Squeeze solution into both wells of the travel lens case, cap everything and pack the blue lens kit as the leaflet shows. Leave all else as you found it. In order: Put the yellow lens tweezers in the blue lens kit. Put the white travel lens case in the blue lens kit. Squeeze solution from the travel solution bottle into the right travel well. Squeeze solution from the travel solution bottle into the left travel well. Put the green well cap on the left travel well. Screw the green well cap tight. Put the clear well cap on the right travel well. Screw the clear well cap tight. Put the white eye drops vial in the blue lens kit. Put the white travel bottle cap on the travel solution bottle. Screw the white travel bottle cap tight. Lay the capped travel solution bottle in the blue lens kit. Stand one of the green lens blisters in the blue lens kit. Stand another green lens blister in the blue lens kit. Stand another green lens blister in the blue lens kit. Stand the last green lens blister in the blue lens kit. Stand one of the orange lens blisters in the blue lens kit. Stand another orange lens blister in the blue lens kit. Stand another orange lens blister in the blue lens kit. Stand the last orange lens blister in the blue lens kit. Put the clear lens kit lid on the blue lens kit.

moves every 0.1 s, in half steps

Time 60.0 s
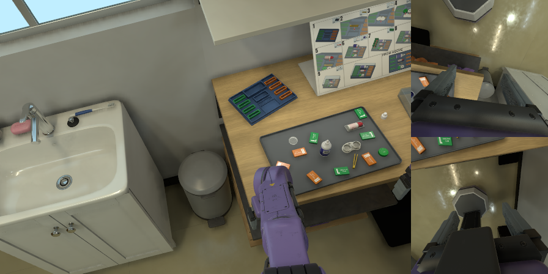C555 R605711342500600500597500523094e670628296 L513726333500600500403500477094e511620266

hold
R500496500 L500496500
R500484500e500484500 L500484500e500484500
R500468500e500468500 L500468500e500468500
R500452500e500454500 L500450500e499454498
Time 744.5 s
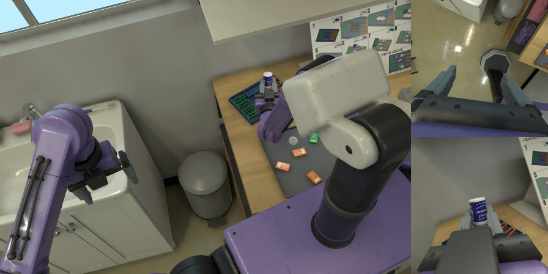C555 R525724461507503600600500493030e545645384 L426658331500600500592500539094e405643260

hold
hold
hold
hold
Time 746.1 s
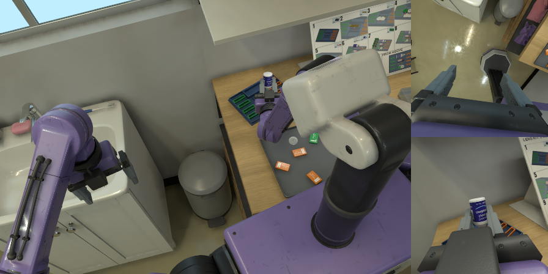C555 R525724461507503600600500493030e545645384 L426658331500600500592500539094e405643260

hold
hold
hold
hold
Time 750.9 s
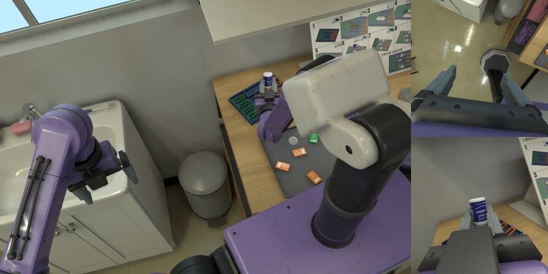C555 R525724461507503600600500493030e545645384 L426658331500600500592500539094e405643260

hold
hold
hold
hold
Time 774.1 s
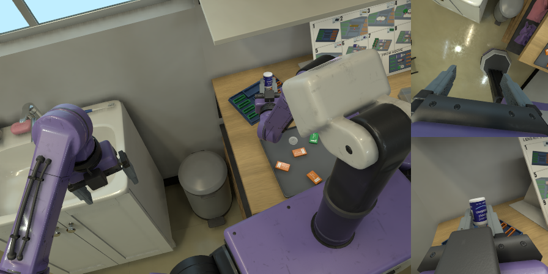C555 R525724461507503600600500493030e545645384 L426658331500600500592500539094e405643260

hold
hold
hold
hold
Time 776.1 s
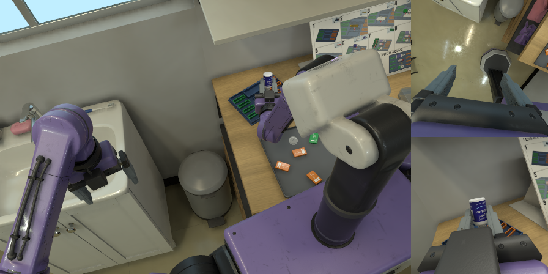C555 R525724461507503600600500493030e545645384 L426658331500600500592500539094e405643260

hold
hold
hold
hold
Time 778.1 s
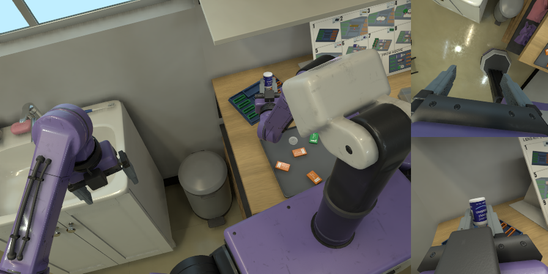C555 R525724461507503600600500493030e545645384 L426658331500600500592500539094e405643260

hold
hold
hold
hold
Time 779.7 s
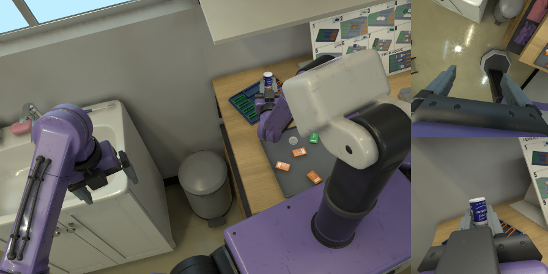C555 R525724461507503600600500493030e545645384 L426658331500600500592500539094e405643260

hold
hold
hold
hold
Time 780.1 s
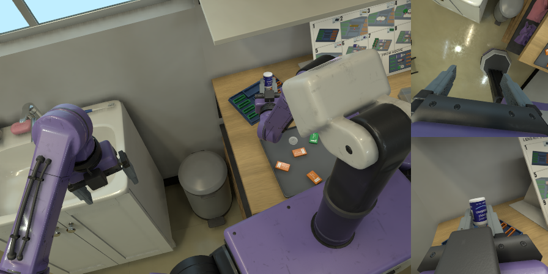C555 R525724461507503600600500493030e545645384 L426658331500600500592500539094e405643260

hold
hold
hold
hold
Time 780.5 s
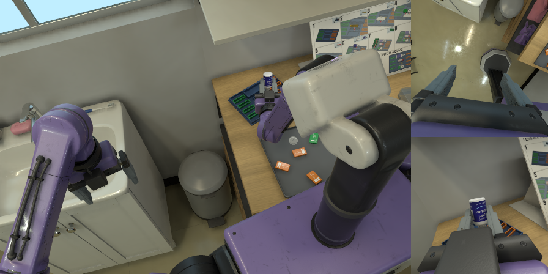C555 R525724461507503600600500493030e545645384 L426658331500600500592500539094e405643260

hold
hold
hold
hold
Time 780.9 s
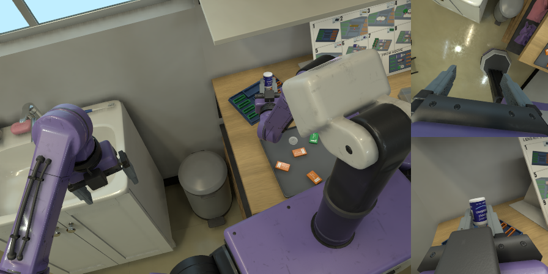C555 R525724461507503600600500493030e545645384 L426658331500600500592500539094e405643260

hold
hold
hold
hold
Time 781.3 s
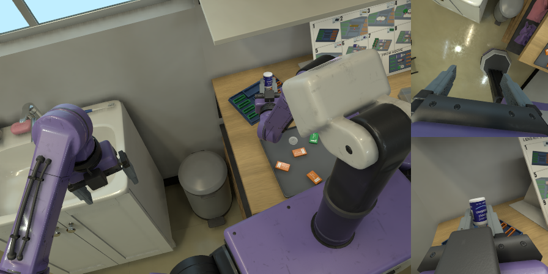C555 R525724461507503600600500493030e545645384 L426658331500600500592500539094e405643260

hold
hold
hold
hold
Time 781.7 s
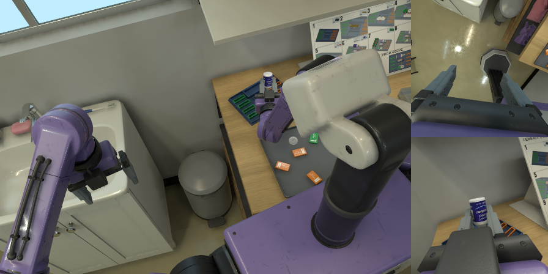C555 R525724461507503600600500493030e545645384 L426658331500600500592500539094e405643260

hold
hold
hold
hold
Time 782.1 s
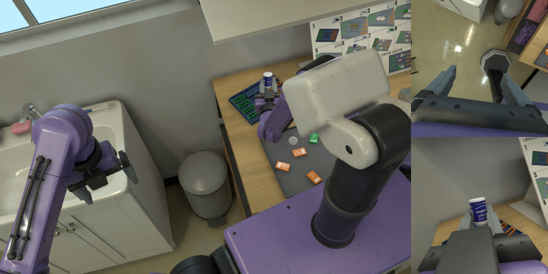C555 R525724461507503600600500493030e545645384 L426658331500600500592500539094e405643260

hold
hold
hold
hold
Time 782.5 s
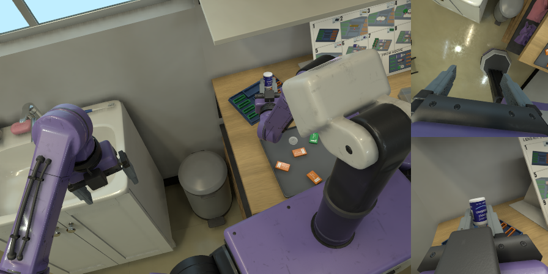C555 R525724461507503600600500493030e545645384 L426658331500600500592500539094e405643260

hold
hold
hold
hold
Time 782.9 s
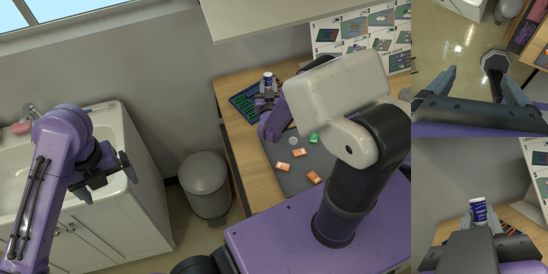C555 R525724461507503600600500493030e545645384 L426658331500600500592500539094e405643260

hold
hold
hold
hold
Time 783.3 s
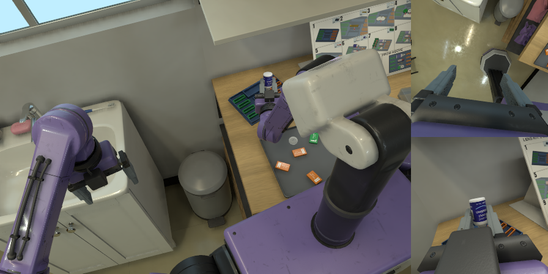C555 R525724461507503600600500493030e545645384 L426658331500600500592500539094e405643260

hold
hold
hold
hold
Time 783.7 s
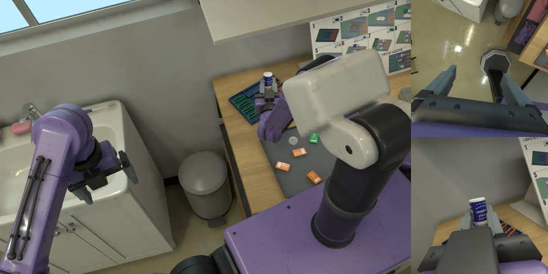C555 R525724461507503600600500493030e545645384 L426658331500600500592500539094e405643260

hold
hold
hold
hold
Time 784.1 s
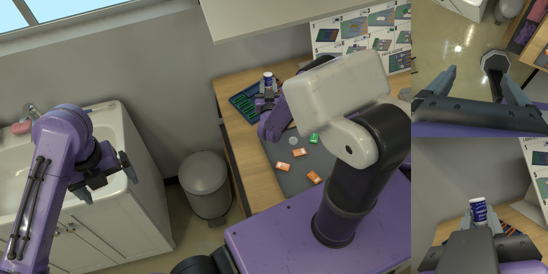C555 R525724461507503600600500493030e545645384 L426658331500600500592500539094e405643260

hold
hold
hold
hold
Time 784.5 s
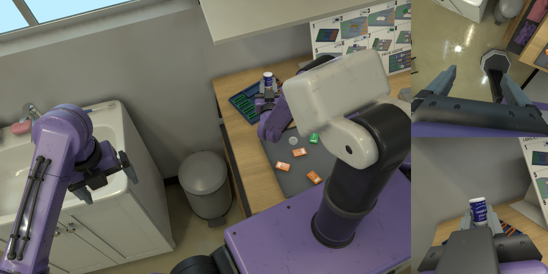C555 R525724461507503600600500493030e545645384 L426658331500600500592500539094e405643260

hold
hold
hold
hold
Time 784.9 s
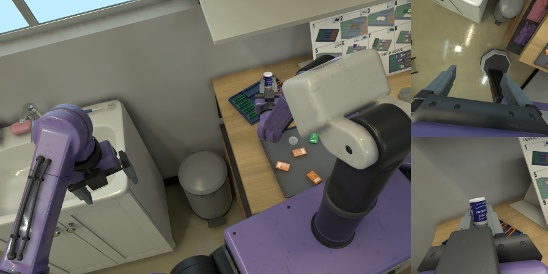C555 R525724461507503600600500493030e545645384 L426658331500600500592500539094e405643260

hold
hold
hold
hold
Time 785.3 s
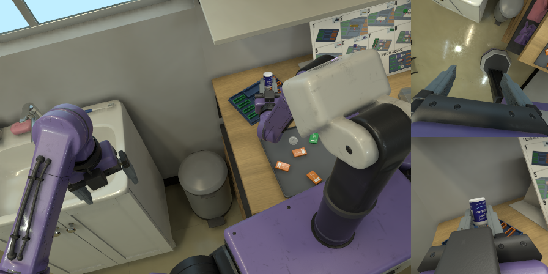C555 R525724461507503600600500493030e545645384 L426658331500600500592500539094e405643260

hold
hold
hold
hold
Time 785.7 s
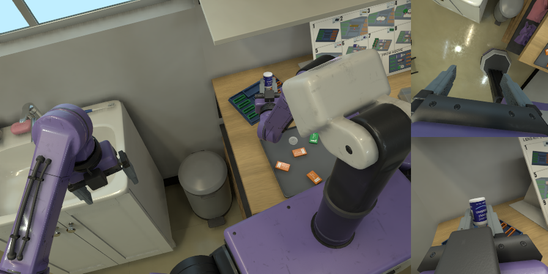C555 R525724461507503600600500493030e545645384 L426658331500600500592500539094e405643260

hold
hold
hold
hold
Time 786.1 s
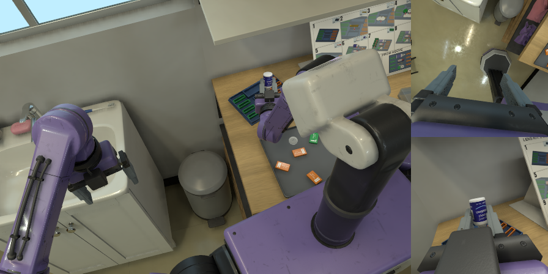C555 R525724461507503600600500493030e545645384 L426658331500600500592500539094e405643260

hold
hold
hold
hold
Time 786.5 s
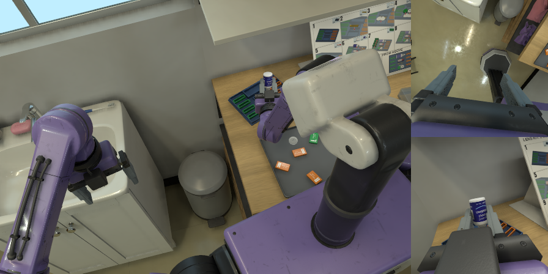C555 R525724461507503600600500493030e545645384 L426658331500600500592500539094e405643260

hold
hold
hold
hold
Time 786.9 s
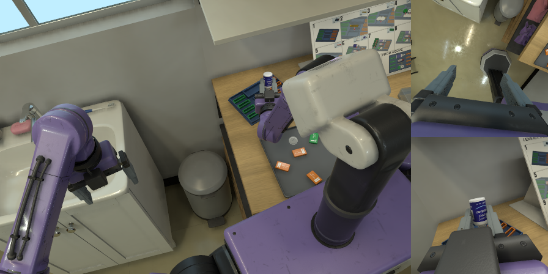C555 R525724461507503600600500493030e545645384 L426658331500600500592500539094e405643260

hold
hold
hold
hold
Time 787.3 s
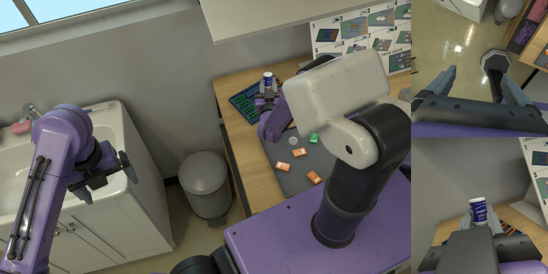C555 R525724461507503600600500493030e545645384 L426658331500600500592500539094e405643260

hold
hold
hold
hold
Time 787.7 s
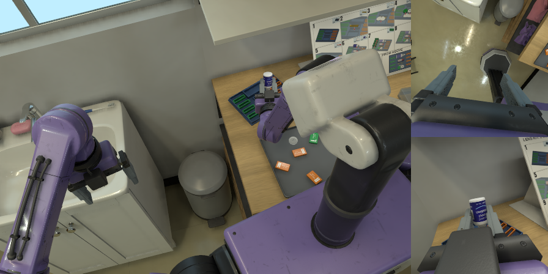C555 R525724461507503600600500493030e545645384 L426658331500600500592500539094e405643260

hold
hold
hold
hold
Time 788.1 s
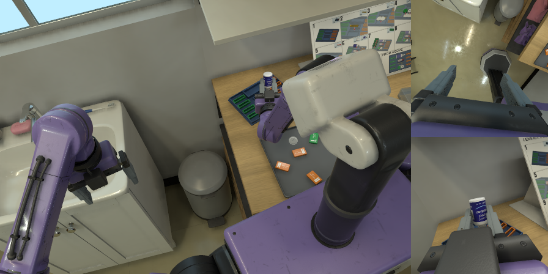C555 R525724461507503600600500493030e545645384 L426658331500600500592500539094e405643260

hold
hold
hold
hold
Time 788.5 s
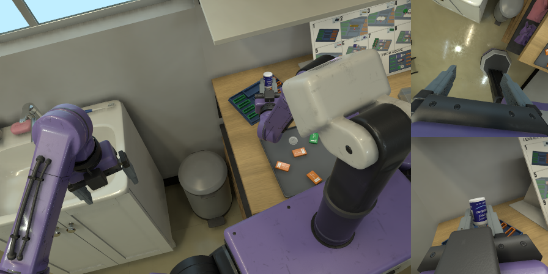C555 R525724461507503600600500493030e545645384 L426658331500600500592500539094e405643260

hold
hold
hold
hold
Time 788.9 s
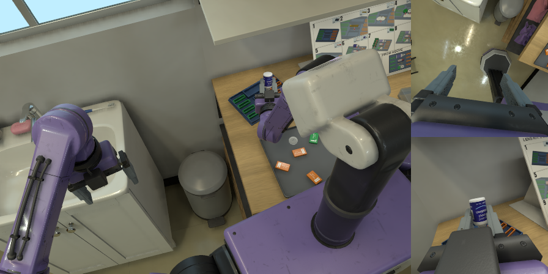C555 R525724461507503600600500493030e545645384 L426658331500600500592500539094e405643260

hold
hold
hold
hold
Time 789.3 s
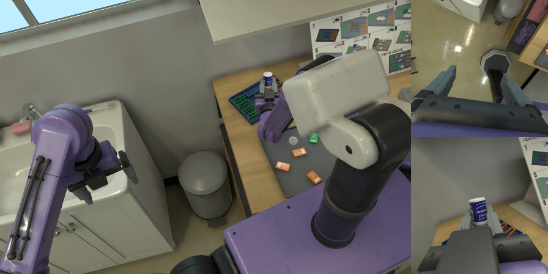C555 R525724461507503600600500493030e545645384 L426658331500600500592500539094e405643260

hold
hold
hold
hold
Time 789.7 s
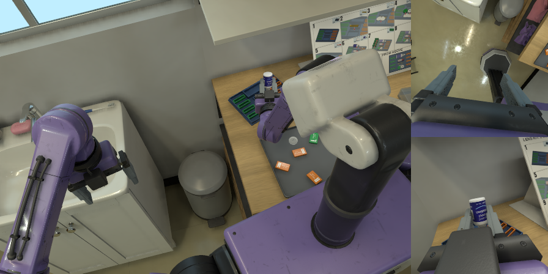C555 R525724461507503600600500493030e545645384 L426658331500600500592500539094e405643260

hold
hold
hold
hold
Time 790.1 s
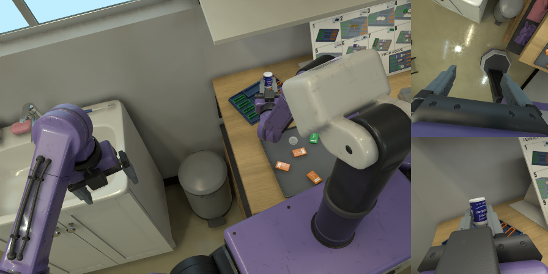C555 R525724461507503600600500493030e545645384 L426658331500600500592500539094e405643260

hold
hold
hold
hold
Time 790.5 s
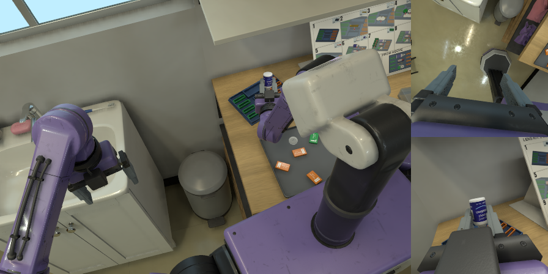C555 R525724461507503600600500493030e545645384 L426658331500600500592500539094e405643260

hold
hold
hold
hold
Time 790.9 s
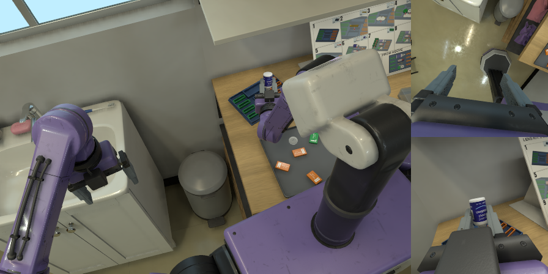C555 R525724461507503600600500493030e545645384 L426658331500600500592500539094e405643260

hold
hold
hold
hold
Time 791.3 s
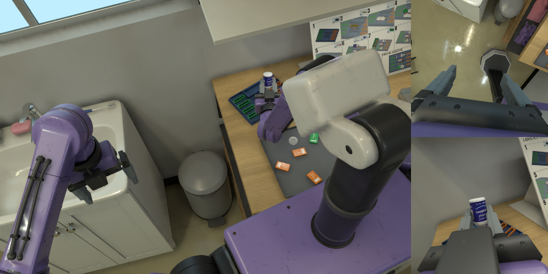C555 R525724461507503600600500493030e545645384 L426658331500600500592500539094e405643260

hold
hold
hold
hold
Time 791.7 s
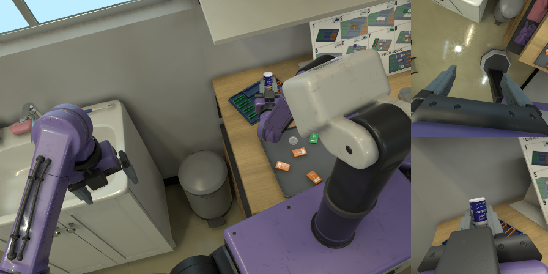C555 R525724461507503600600500493030e545645384 L426658331500600500592500539094e405643260

hold
hold
hold
hold
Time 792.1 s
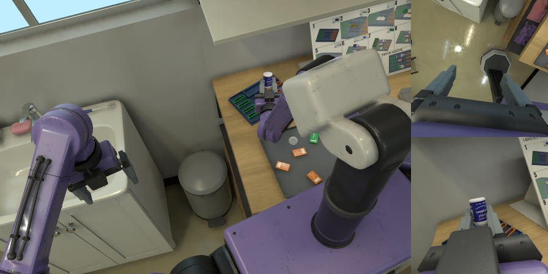C555 R525724461507503600600500493030e545645384 L426658331500600500592500539094e405643260

hold
hold
hold
hold
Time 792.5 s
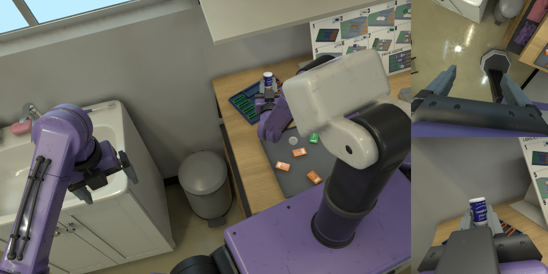C555 R525724461507503600600500493030e545645384 L426658331500600500592500539094e405643260

hold
hold
hold
hold
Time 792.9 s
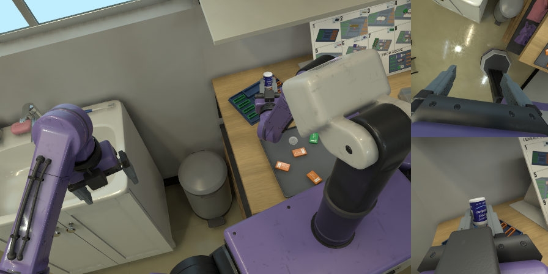C555 R525724461507503600600500493030e545645384 L426658331500600500592500539094e405643260

hold
hold
hold
hold
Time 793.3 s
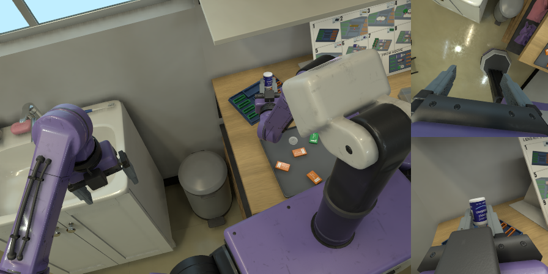C555 R525724461507503600600500493030e545645384 L426658331500600500592500539094e405643260

hold
hold
hold
hold
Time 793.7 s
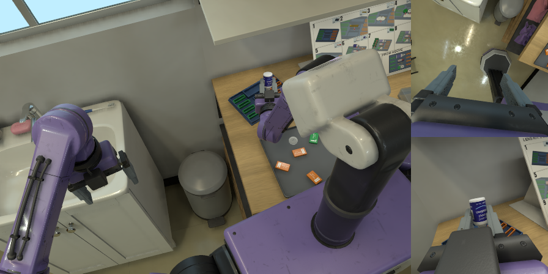C555 R525724461507503600600500493030e545645384 L426658331500600500592500539094e405643260

hold
hold
hold
hold
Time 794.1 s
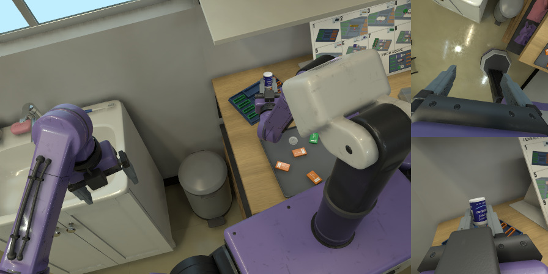C555 R525724461507503600600500493030e545645384 L426658331500600500592500539094e405643260

hold
hold
hold
hold
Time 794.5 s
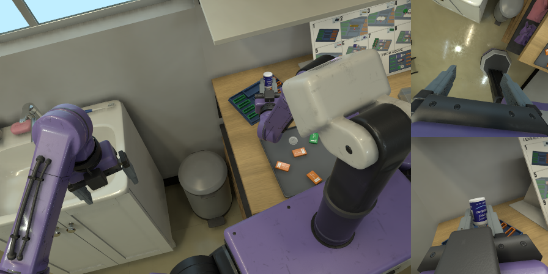C555 R525724461507503600600500493030e545645384 L426658331500600500592500539094e405643260

hold
hold
hold
hold
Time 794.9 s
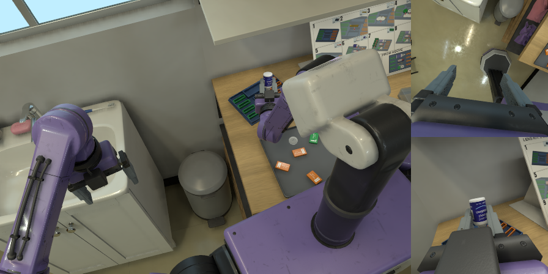C555 R525724461507503600600500493030e545645384 L426658331500600500592500539094e405643260

hold
hold
hold
hold
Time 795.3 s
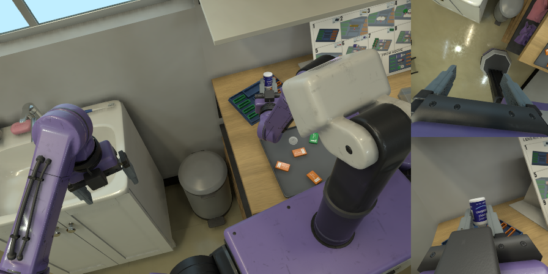C555 R525724461507503600600500493030e545645384 L426658331500600500592500539094e405643260

hold
hold
hold
hold
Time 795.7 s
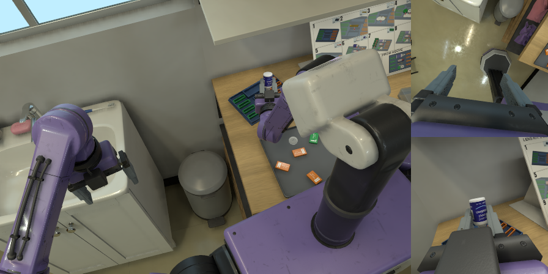C555 R525724461507503600600500493030e545645384 L426658331500600500592500539094e405643260

hold
hold
hold
hold
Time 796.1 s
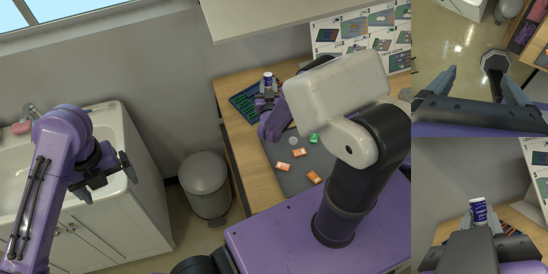C555 R525724461507503600600500493030e545645384 L426658331500600500592500539094e405643260

hold
hold
hold
hold
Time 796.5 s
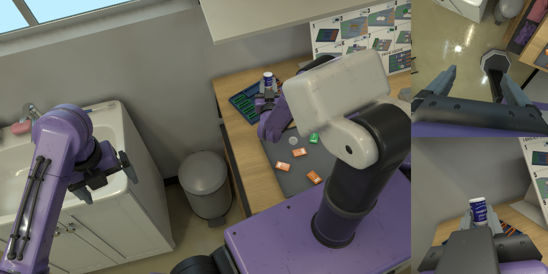C555 R525724461507503600600500493030e545645384 L426658331500600500592500539094e405643260

hold
hold
hold
hold
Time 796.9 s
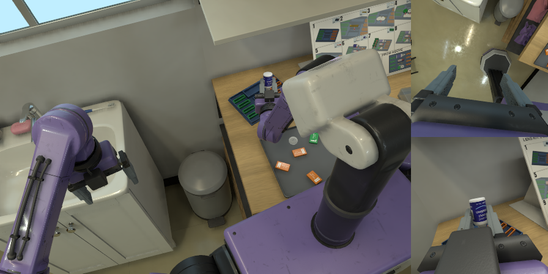C555 R525724461507503600600500493030e545645384 L426658331500600500592500539094e405643260

hold
hold
hold
hold
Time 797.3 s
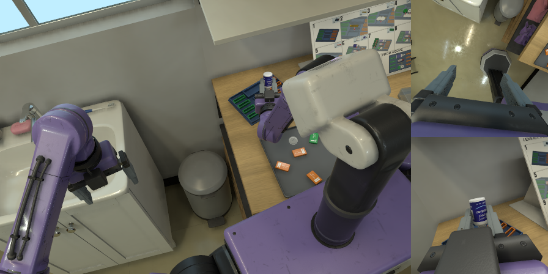C555 R525724461507503600600500493030e545645384 L426658331500600500592500539094e405643260

hold
hold
hold
hold
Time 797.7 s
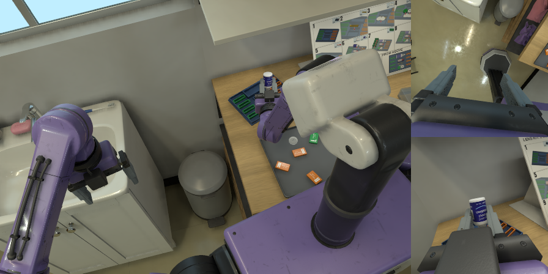C555 R525724461507503600600500493030e545645384 L426658331500600500592500539094e405643260

hold
hold
hold
hold
